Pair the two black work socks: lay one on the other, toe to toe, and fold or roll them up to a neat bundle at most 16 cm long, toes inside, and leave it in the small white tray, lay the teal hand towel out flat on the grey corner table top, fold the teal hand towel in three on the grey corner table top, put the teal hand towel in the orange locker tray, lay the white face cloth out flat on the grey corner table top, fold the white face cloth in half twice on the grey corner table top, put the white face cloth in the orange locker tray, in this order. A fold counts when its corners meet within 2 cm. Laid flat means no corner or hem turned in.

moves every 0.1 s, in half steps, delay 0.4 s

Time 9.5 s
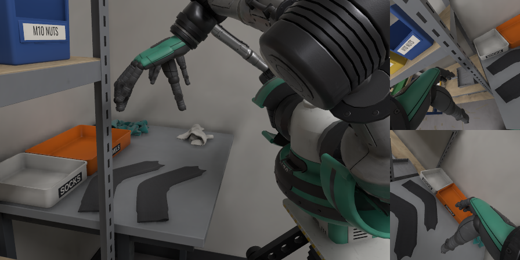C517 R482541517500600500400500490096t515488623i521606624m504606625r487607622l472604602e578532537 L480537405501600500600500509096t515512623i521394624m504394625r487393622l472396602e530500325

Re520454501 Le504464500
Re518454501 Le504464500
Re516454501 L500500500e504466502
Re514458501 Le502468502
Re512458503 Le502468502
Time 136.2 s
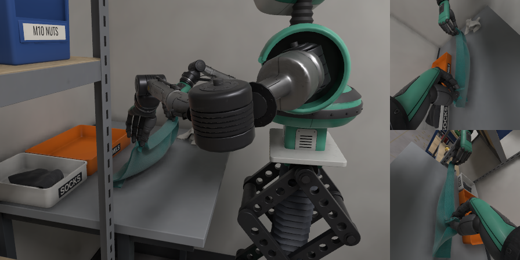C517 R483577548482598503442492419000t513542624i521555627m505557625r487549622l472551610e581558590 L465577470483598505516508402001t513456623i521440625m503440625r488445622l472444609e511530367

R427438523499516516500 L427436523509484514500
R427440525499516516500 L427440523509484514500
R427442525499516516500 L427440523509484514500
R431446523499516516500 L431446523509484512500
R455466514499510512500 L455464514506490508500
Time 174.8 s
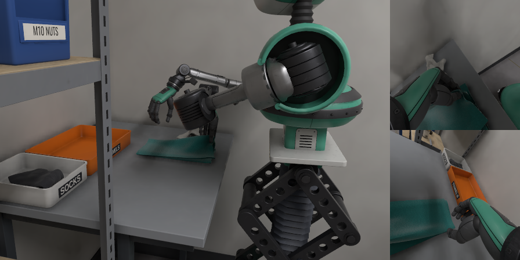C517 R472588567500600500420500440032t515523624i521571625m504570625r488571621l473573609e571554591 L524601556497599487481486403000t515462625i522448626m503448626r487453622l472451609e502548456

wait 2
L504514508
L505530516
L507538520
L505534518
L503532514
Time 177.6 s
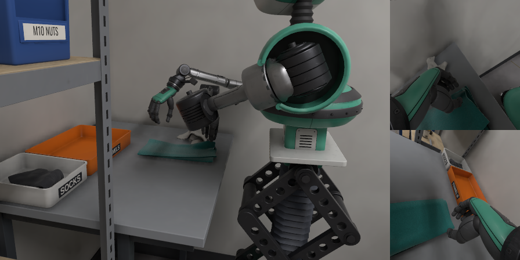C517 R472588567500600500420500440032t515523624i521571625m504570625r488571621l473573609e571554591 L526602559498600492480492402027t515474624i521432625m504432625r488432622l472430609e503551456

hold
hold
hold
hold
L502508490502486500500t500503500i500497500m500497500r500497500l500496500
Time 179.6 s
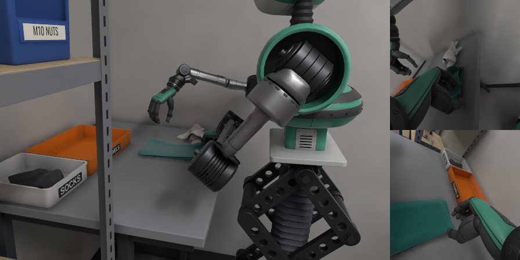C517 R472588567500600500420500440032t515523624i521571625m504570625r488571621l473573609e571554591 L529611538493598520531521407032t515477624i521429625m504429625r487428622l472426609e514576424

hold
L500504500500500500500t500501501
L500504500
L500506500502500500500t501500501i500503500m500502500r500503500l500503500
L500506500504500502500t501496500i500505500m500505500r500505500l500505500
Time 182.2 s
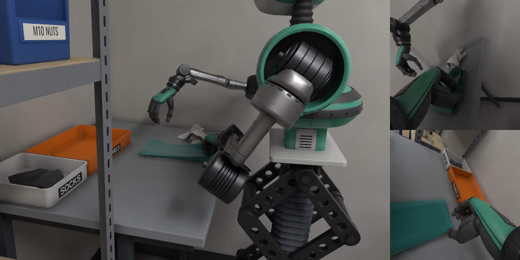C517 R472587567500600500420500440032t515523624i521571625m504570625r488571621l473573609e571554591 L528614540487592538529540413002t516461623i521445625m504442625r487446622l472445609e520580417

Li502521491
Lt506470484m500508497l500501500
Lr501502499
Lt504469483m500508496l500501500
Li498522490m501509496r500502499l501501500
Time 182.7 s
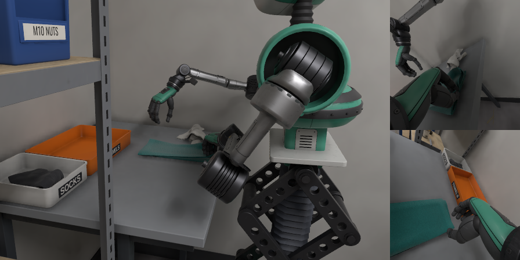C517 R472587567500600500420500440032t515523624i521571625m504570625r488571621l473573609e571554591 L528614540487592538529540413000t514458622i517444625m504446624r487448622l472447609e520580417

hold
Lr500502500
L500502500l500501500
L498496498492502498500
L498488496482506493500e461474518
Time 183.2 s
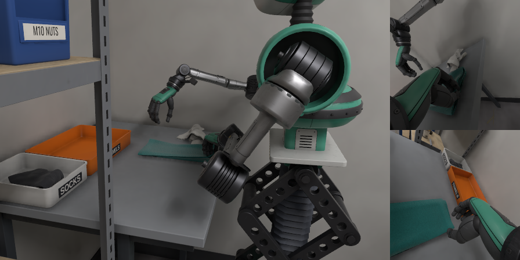C517 R472587567500600500420500440032t515523624i521571625m504570625r488571621l473573609e571554591 L528613540487592538529540413000t517458623i522445625m504447624r487449622l472448610e520580417

L498482494476510493500
L498480494478510493500
L500484496486508495500t503468482
L500492500494504498500
L502498500r500501500
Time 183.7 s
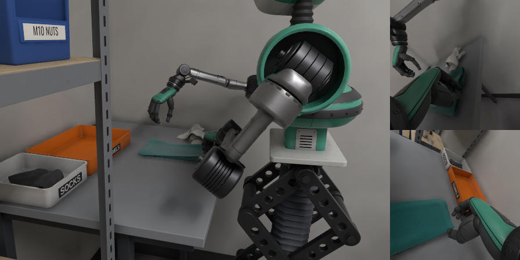C517 R472587567500600500420500440032t515523624i521571625m504570625r488571621l473573609e571554591 L528612539491595529527531409000t517459623i522445625m505448624r487451622l473450610e514576420

hold
hold
hold
hold
L498498494492510498500
L497496488484520497500
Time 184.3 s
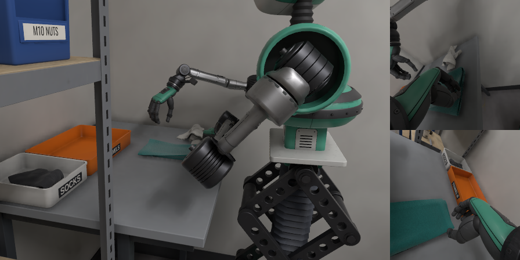C517 R472588567500600500420500440032t515523624i521571625m504570625r488571621l473573609e571554591 L528610538494597524524524406000t517459623i522445625m505448624r487452622l473450610e511573422

L495496484480526497500
L495498484480526497500
L495496486480526497500
L497496486482526497500
L498496490488516497500
L500498496494506498500
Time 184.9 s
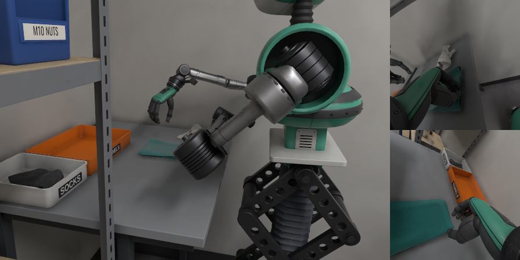C517 R472588567500600500420500440032t515523624i521571625m504570625r488571621l473573609e571554591 L527610535498599512510512401000t517459623i522445625m505448624r487452622l473450610e504566423

hold
L500500500
hold
hold
hold
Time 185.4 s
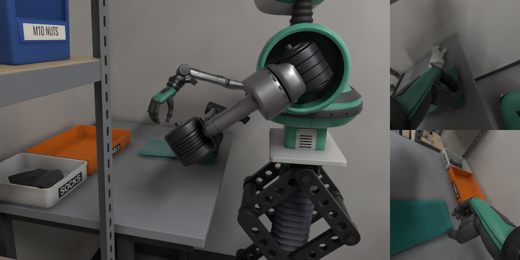C517 R472588567500600500420500440032t515523624i521571625m504570625r488571621l473573609e571554591 L527610533500600503498503400000t517459623i522445625m505448624r487452622l473450610e500562425

L500502500
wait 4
L496502490498504500500e490490494
L495504480496508500500
L491504476496510502500
L493504478496510500500
L495502486
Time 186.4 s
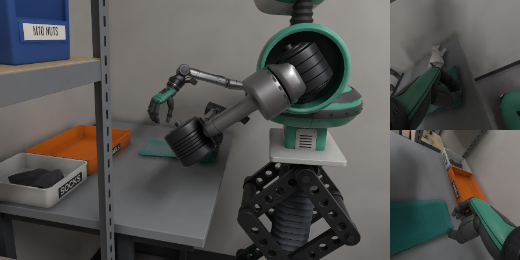C517 R472588567500600500420500440032t515523624i521571625m504570625r488571621l473573609e571554591 L527610533500600503498503400000t517459623i522445625m505448624r487452622l473450610e500562425

L498500494498502500500
hold
L500500500
Lt502468483
L500500498t501478490i498514494m499502498r500495500l499496500
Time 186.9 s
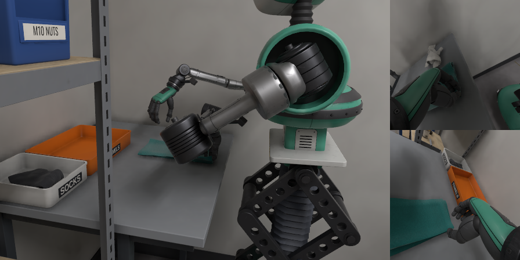C517 R472587567500600500420500440032t515523624i521571625m504570625r488571621l473573609e571554591 L525611528500600500491500400000t518459623i522445625m505448624r487452622l473450610e498559422

Lt499498498i498499498m499492500r500486501l499488501
L500498498t498513501i499489500m499487501r500484500l499485500
L500498498t498516502i499488500m500487501r501490499l500489500
Lt498516502i500490501r500493499l501494499
L500498496t499506500i500496500l501495499
L498496496t500501500
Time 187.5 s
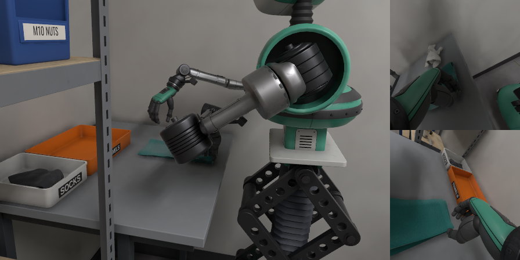C517 R472588567500600500420500440032t515523624i521571625m504570625r488571621l473573609e571554591 L525611527500600500491500400001t517459622i521443625m504443624r487442623l472441610e498559422

L498490498i500501500m500501500r500499500
L498470500m500501500
L494448500
L482434501
L468432501500498500500
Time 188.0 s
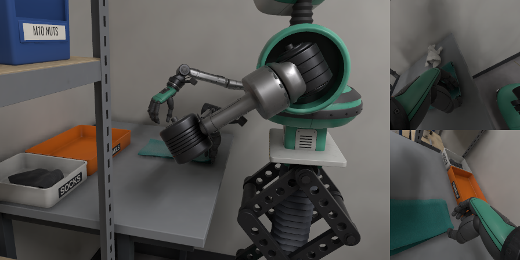C517 R472588567500600500420500440032t515523624i521571625m504570625r488571621l473573609e571554591 L525611527500600500491500400027t515474624i521432625m504432625r487433622l473431609e498558421

L456434502500496500500
L452438502500494500500
L466460502
L486484501
hold
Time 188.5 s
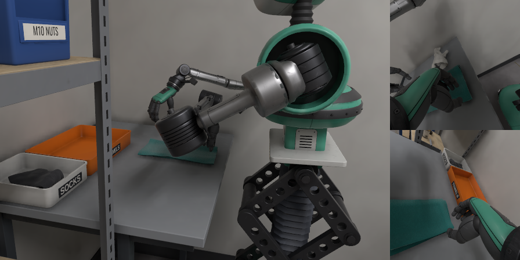C517 R472587567500600500420500440032t515523624i521571625m504570625r488571621l473573609e571554591 L520597527500600500492500400026t515474624i521433625m504433625r487432622l473430609e494552421

hold
L511520515506492500500
L519542529512484501500
L526554537516480501500
L526552537518480503500
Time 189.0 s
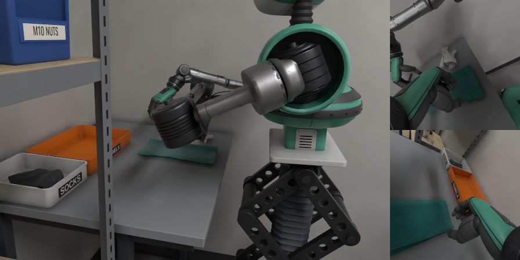C517 R472588567500600500420500440032t515523624i521571625m504570625r488571621l473573609e571554591 L515590527500600500494500400026t515474624i521433625m504433625r487432622l473430609e492549421

L526552537518480503500e535550514
L524550535516482501500
L517532523510488500500
L508514508
hold
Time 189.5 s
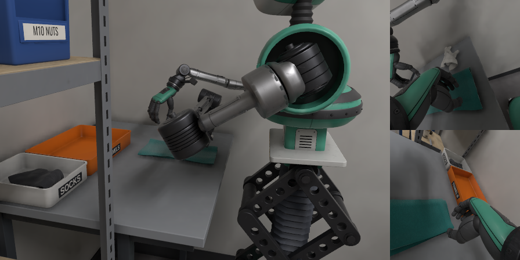C517 R472588567500600500420500440032t515523624i521571625m504570625r488571621l473573609e571554591 L520600535499599511508511401026t515474624i521433625m504433625r487432622l473430609e499560424

L500500500502500500500
hold
hold
hold
hold
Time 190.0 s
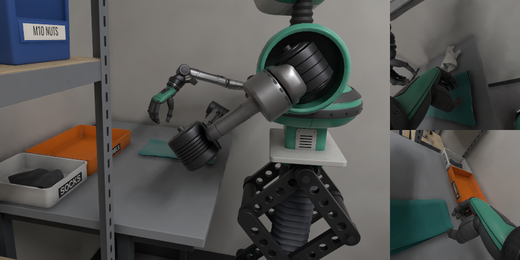C517 R472588567500600500420500440032t515523624i521571625m504570625r488571621l473573609e571554591 L522606539497599517515517403026t515474624i521433625m504433625r487432622l473430609e503565425

R504502502500514500500t500494500i500505500m500506500r500506500l500506500 L478484461498492500500t500505500i500494500m500494500r500494500l500494500
R508506502500528500500t500489500i500511500m500511500r500512500l500510500 L458468422496484500500t500511500i500489500m500489500r500489500l500490500
R512508503500534500500t500484500i500515500m500516500r500514500l500515500 L445458397496480500500e484472405
R512508499500534500500t500483500i500517500m500517500r500516500l500512499 L445458397496482500500l500495500e488464403
R512510499502534500500t500482500i500516500m500517500r500515500l500511497 L443462399496480500500t500502500e496462404
R514512495502534500500i500512500m500512500r500512500l500509497 L438468401496478500500
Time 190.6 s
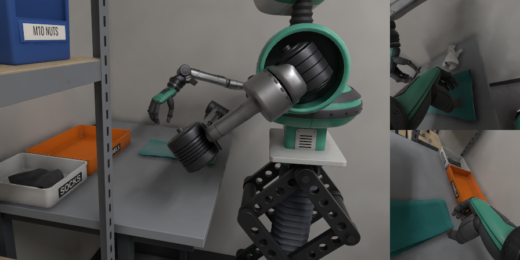C517 R473588567500600500417500445039t515520624i521574625m504574625r488575622l473576609e572554591 L519604535497599516518517403032t515477624i521429626m504429625r487429622l473427609e502564423

R519516487500532500500r500507500 L436476401498478498500
R521516479500532500500l500504498 L432480401498476498500
R523518475500532500500 L432482403498474500500
R523518473500532500500 L430484403498474500500
R525518469500530500500 L430486403500474500500e536446420
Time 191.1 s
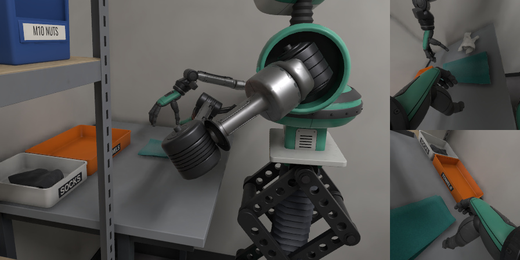C517 R477591566500600500403500475089t515495624i521599626m504599625r488599622l473597606e581553593 L503594507495599513537514408048t515485624i521422625m504422625r487421622l473420609e502555393

R530520463500530500500 L430488403500474500500
R538526450502530498500e515522487 L430492403500472500500
R545532440502528498500e515528481 L432496407498470500500
R541536444500522500500 L442498419498472502500
R530540459500516500500 L455500436498478502500
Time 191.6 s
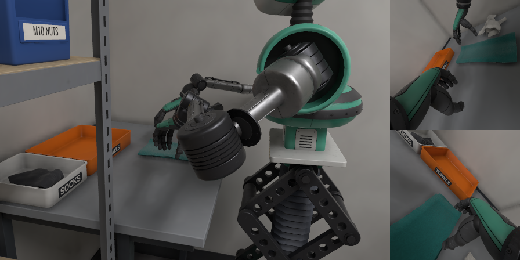C517 R482595559500600500400500499090t515494624i521599626m504599625r488599622l473596606e585556592 L487591485492599512555514418048t515485624i521422625m504422625r487421622l473420609e509545375

R517540477 L472498461500486500500
R506540492 L485500479500492500500
R502540500 L491500488500496500500
R500536500 L493500488500496500500
R500524500
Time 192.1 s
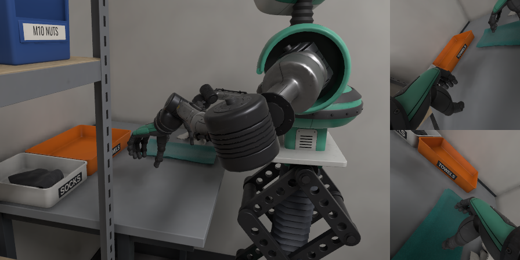C517 R491604547500600500402500519090t515494624i521599626m504599625r488599622l473596606e589562587 L472590465490599509572514432048t515485624i521422625m504422625r487421622l473420609e518535363

hold
hold
hold
hold
hold
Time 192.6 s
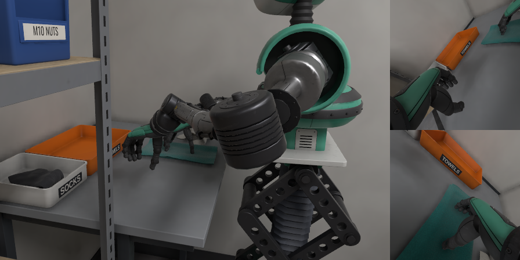C517 R491612547500600500402500519090t515494624i521599626m504599625r488599622l473596606e590565584 L470590462490599509575514435048t515485624i521422625m504422625r487421622l473420609e520533361

Rm501500500
L498498500
Ri501500499
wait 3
R497502486500488498500
R491502470500474498500
R488502461500466500500i500499501
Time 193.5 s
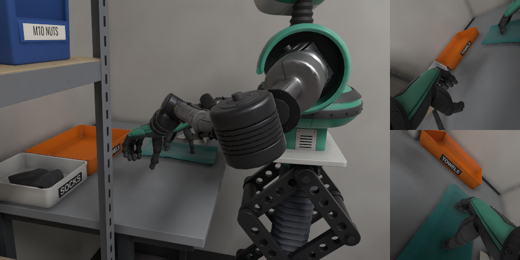C517 R491612547500600500402500519090t515494624i521600625m504599625r488599622l473596606e590565584 L470590462490599509575514435048t515485624i521422625m504422625r487421622l473420609e520533361

R488502461498466500500
R490502465498466500500m500500501
R491502470498466500500
R493502478500466500500t501500500i499499500
R495502482500466500500m500501500
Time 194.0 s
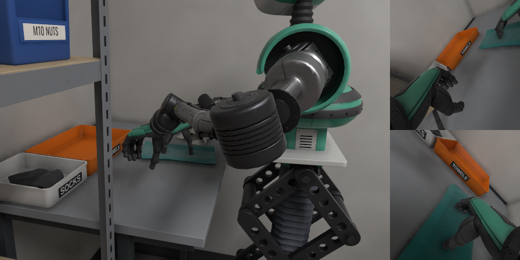C517 R489612540500600500400500499090t515494624i521599625m504599625r488599622l473596606e587565584 L470590462489599509575514435048t515485624i521422625m504422625r487421622l473420609e520533361

R495502484500464498500
R495502486498464498500t501501501
R497502486498466500500i501500501
R497502486498466500500
R497502486500466500500t499501500
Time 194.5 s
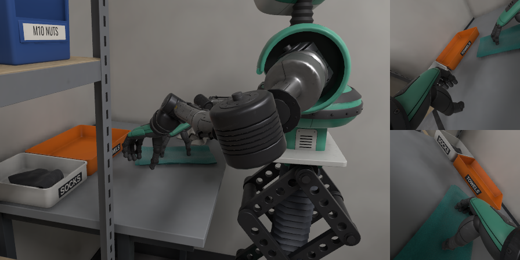C517 R488612535499600501404500473090t515493624i520599625m504599626r488599622l473596606e584564586 L470590462489599509575514435048t515485624i521422625m504422625r487421622l473420609e520533361

R495502486500464498500t499504501i500499500m500499500r500496500l499500500
R495502486500464498500t499511502i500495501m500497500r500495500
R497502486498466500500t499519502i500491501m500495500l499500500
R497502486498466500500
R497504484500466500500t500509500r500498500l499501500
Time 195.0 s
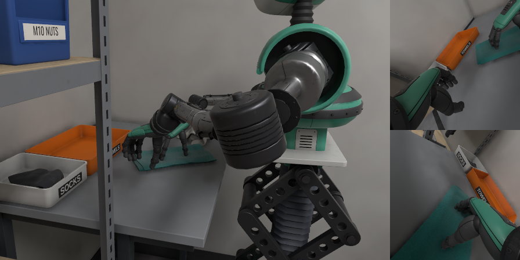C517 R487612531500600500417500444088t516495625i520598626m504598626r488598622l473595607e578561588 L470590462489599509575514435048t515485624i521422625m504422625r487421622l473420609e520533361

R497504484500464498500t500501500i501499500r500497500l499500500
R497504484500464498500t500496499i501501499r500497500
R497504486500466500500t500494499i501502499l500499500
R495502486498466500500t499495499i500502499m500501500
R497502486498466500500t499497499r500498500l500499501
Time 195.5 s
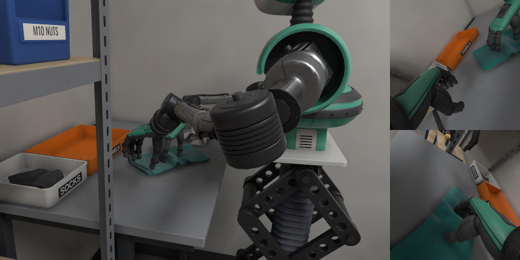C517 R486612528500600500435500424067t515509627i520591627m504593626r488594622l472594608e574561587 L470590462489599509575514435048t515485624i521422625m504422625r487421622l473420609e520533361

R497502486500464500500t499498499l500499501
R497504486500464500500
R495502486500468498500t499499500r500499500l500498501
R496502490500478498500t499500500m501500500r500498500
hold
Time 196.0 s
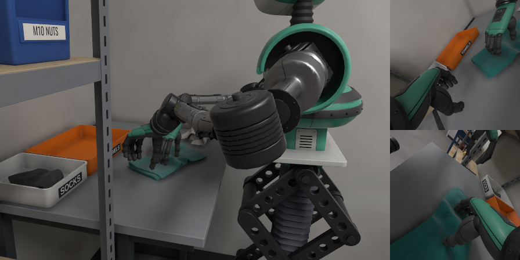C517 R485612524500600500460500409077t516501625i520593626m504593625r488590622l472592608e567562585 L470590462489599509575514435048t515485624i521422625m504422625r487421622l473420609e520533361

hold
R502502500
R500502500500498500500t499500500i501501500m500501500
R492502500500492500500t499498500i501503500m500503500r500504500l500503499
R484502501500484500500t499495500i501507500m500507500r500510500l500508497
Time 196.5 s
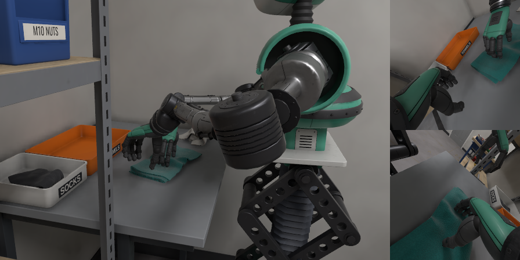C517 R484612522500600500477500403079t516499625i520593626m504592625r488588622l472590609e561563582 L470590462490599509575514435048t515485624i521422625m504422625r487421622l473420609e520533361

R478502501500478500500t499493499i500505500m500510500r500511500l500508496
R476502503500478500500t499494499i500507499m500509500r500510500l500508496
R478502501500478500500t499495499i500506499m500507500r500507500l499506497
R480502501500480500500i500505499
R486500501500486500500m499504500
Rt499498499
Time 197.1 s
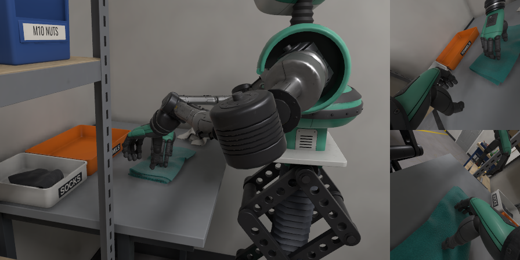C517 R481612522500600500488500401091t516493624i521599626m504600625r488599622l473596606e557563580 L470590462489599509575514435048t515485624i521422625m504422625r487421622l473420609e520533361

Rl500502499
hold
R500496500t499505501i500496501m500499500r500498500l500497502 L500500502t500496500i500503500m500502500r500503500l500504500
R500466504502506500500t500511501i500489501m500493500r500493500l500491504 L502502510t500494500i500505500m500505500r500505500l500506500
R502434508500512500500t500515501i500486501m500489500r500489500l500491504 L505504516i500505500r500505500l500506500
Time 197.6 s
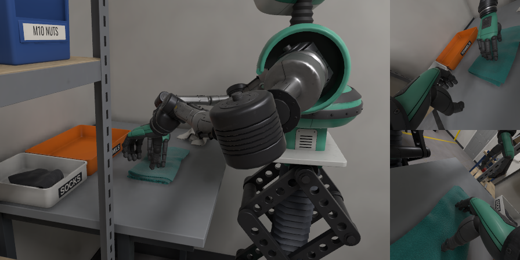C517 R477612523500600499500499400096t515490624i521605624m504604626r488604622l472600604e551563576 L470590462490599509575514435048t515485624i521422625m504422625r487421622l473420609e520533361

R505438516498522502500t500512500i500489500m500489500r500489500l500493503 L507506520500498500500t500499500i500501500m500501500r500504500l500503500
R511464519498532502500t500511500i500489500m500488500r500489500l500491502 L509508520500494502500t501491498i500505499m500502499
R513486523498538502500t500513500i500489500m500488500r500489500l500487501 L511508523500492502500t500499500i500502500m500502500
R513492525496540504500t500513500i500489500m500488500r500489500l500488500 L511506521502492502500t500493499i500504499m500502500
R515496527496540504500t500510500i500489500m500488500r500488500l500491499 L509506520502494502500t501485497i500508499m500504500
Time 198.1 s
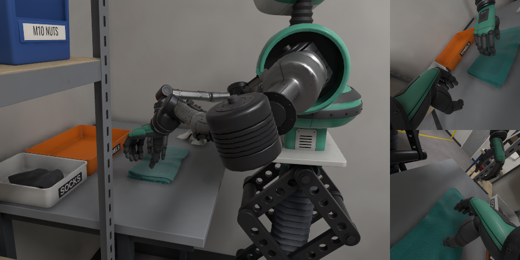C517 R478603524499600499492499400073t515505625i521591626m504594625r488593622l472592608e553560580 L471591465490599509575514435038t515480624i521427625m504426625r487427622l472426609e519535363

R515498529496540504500t500502500i500495500m500489500r500490500l500496500 L509506518500494502500t500502500i500499500m500501500
R515498529496540504500t500502500i500495500m500494500r500494500l500497500 L511508521500494502500i500496501
R517498529498538504500t500499500i500498500m500500499 L511508521502492502500t499510502
R517498529498538504500t501514497i500491498m500497499e551472526 L509508520502492502500
R517498529498540504500t500502500i500499500m500499500 L509506520502492502500
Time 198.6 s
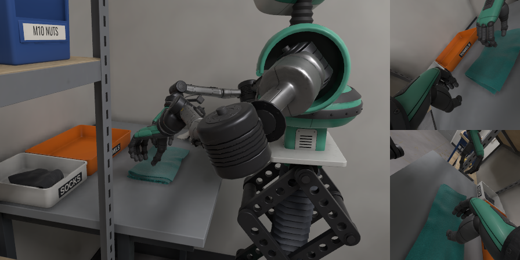C517 R481601529496600498461496408041t515520625i521575626m504576626r488576622l472576609e563559586 L473592469488599509578516439020t516467622i521434624m504430625r487428622l472426609e517540366

R515498527496540504500t500507499i500496499m500497500 L509506518500492500500
R515498527496540504500t499495501i500503501m500500501 L511506519500492500500
R515496529496540504500 L509506520502494502500
R517498529498538504500m500501500 L509506520502494502500
R517498527498538504500i500501500 L509508518500492502500
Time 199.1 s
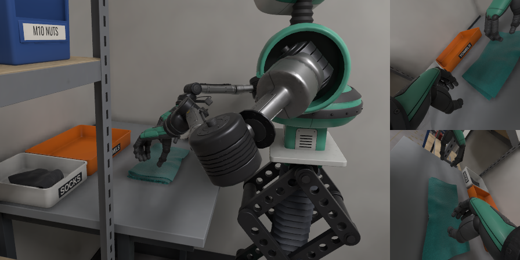C517 R485600536492600497432492427029t515526624i521569625m504571625r488573622l472574609e577553593 L475594474485598510582517445034t515478624i521429625m504429625r487428622l472426609e514545370

R517498527498540504500 L511508519500492502500
R517498527496540504500 L509508520502492502500e489516524
R517498527496540504500 L509506520502494502500
R515498529498540504500 L509506520500494502500
R515496529498540502500 L511508519500494500500
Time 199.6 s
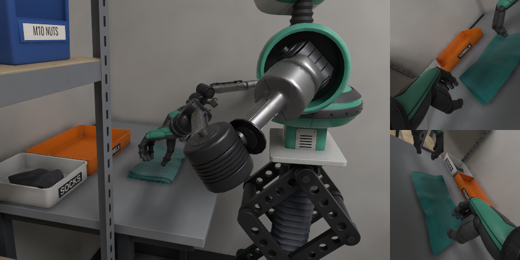C517 R488599543488599497412488454034t515522624i521571626m504571625r488573622l472574609e588546596 L477596479484598509585518451034t515478624i521429625m504429625r487428622l472426609e512551376

R517496527498540502500e522488503 L511506521502492502500
R517498525498538504500 L509506518502492502500
R509500516498524502500 L505504512
R504500508498510500500
R500500500500502500500
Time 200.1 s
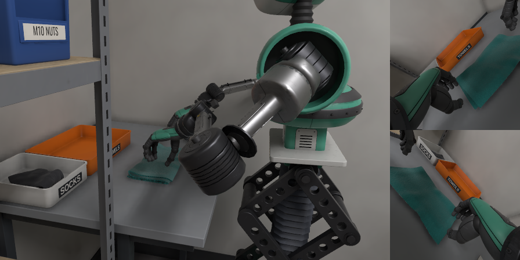C517 R492599550484599499402484488034t515522624i521571626m504571625r488573622l472574609e595542597 L480598484482598509587520456034t515478624i521429625m504429625r487428622l472426609e510555382

R500500498
hold
R502500500500498500500 L502500500500502500500
R506506500500486500500 L506508498500514500500
R508512498500474500500 L512514499500528500500
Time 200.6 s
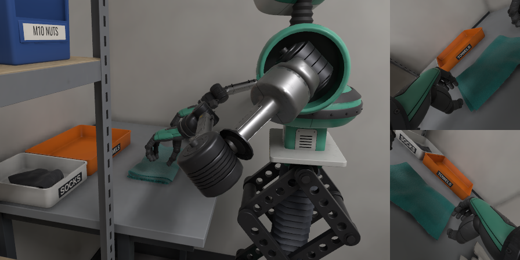C517 R494599553482598500402482502034t515522624i521571626m504571625r488572622l472574609e598540597 L481599487481598509589521458034t515478624i521429625m504429625r487428622l472426609e510558385

R510514498500468500500 L516518497500538500500
R510516496500468502500 L516518499500540502500
R512516497500466502500 L516518499502538500500
R512518499498466500500 L516518499502538500500
R510516498498466500500 L514518499500538500500
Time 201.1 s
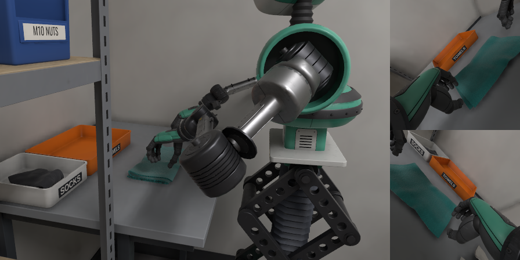C517 R495600553482598498402482490034t515522624i521571626m504571625r488572622l472574609e597536599 L483601487483598511582521447034t515478624i521429625m504429625r487428622l472426609e511557382

R510516496498468502500 L514518499500538500500
R510516496500468502500 L516518499500538500500e495470486
R512516499500468500500 L516516499502538500500
R512516499500466500500 L516516499502538500500
R510514496500468502500 L514516501502536498500
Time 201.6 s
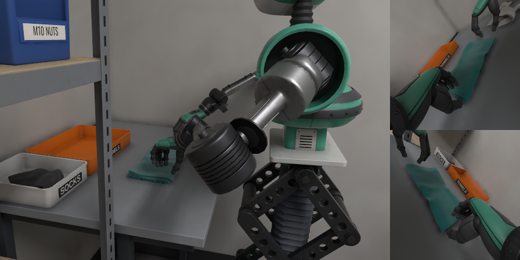C517 R498605552483598492409481463034t515522624i521571626m504571625r488572622l472574609e595527601 L487605486486598517560522423034t515478624i521429625m504429625r487428622l472426609e513551375

R506508496498478502500 L508510500500522500500
L502504500500508500500
hold
hold
R500508500 L500508498
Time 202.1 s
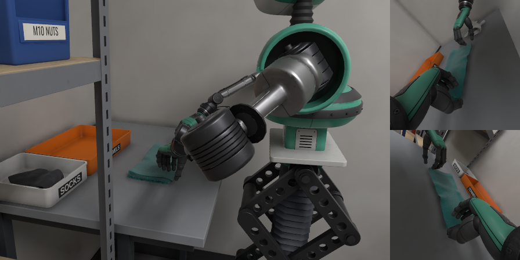C517 R500609551484598488423480439034t515522624i521571626m504571625r488572622l472574609e595529601 L491610486492597521532523408034t515478624i521429625m504429625r487428622l472426609e511543372

R500518500 L498516496
R502522498 L496522496
R502520498 L494522496
R500512500
R500506500
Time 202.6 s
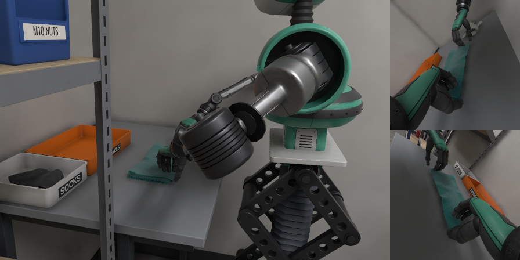C517 R500610551484598487424480438034t515522624i521571626m504571625r488572622l472574609e595531600 L491611486493597522531523408034t515478624i521429625m504429625r487428622l472426609e511544373

hold
L500504500
Rt501503500i500496500m500498500r500496500l500497500 L500504500502500500500t500497500i500503500m500502500r500503500l500503500
R498500500498500502500t500505500i500494500m500495500r500494500l500495500 L500504500504500500500t500495500i500505500m500504500r500505500l500505500
R496500498498500504500i500494500r500494500l500495500 L498502502506500502500i500505500r500505500l500505500
R496500498496500506500t500504500i500494500m500495500r500494500l500495500 L496502504508500502500t500496500i500505500m500504500r500505500l500505500
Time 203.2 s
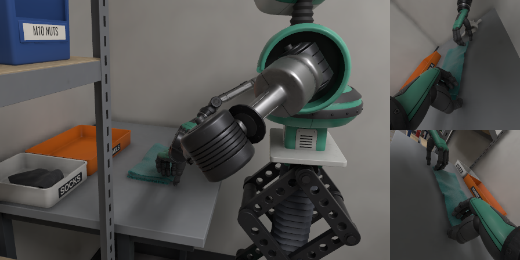C517 R501613551484598487424480439034t515522624i521571626m504571625r488572622l472574609e595533600 L490614486493597522531523408033t515477624i521429625m504429625r487428622l472426609e511545373

R496502496494500508500t500504500i500494500m500495500r500494500l500495500 L498502504510500504500t500497500i500505500m500504500r500505500l500505500
R496502498494500508500t500504500i500494499m500496500r500494499l500495500 L498500504510500504500t500497500i500505500m500504500r500505500l500505500
R496500498t500504500i500493499m500495500r500494499l500495500 L498500504508500504500t500497501i500506500m500504501r500505500l500505500
R496496494502500496500t500504500i500494500m500496500r500494500l500495500 L498498506502500500500t500497500i500506500m500504500r500505500l500505500
R494494494506500490500t500504500m500495500l500495500 L498496508494498498500t500496500i500506500m500505500r500506500l500505500
